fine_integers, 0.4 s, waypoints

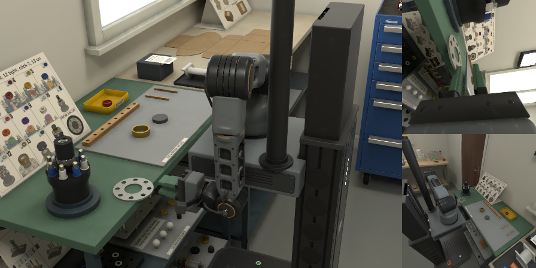R 207 283 861, 100 -1 1, -1 -1 100, 18. Base. Camera -353 1289 1626, 36 -80 -47, -92 -40 -3
20704,28299,86110,12115,11874,12101,1780,0,0,0

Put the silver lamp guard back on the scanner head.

23396,28192,82452,12130,11998,12104,1780,-2,1,4
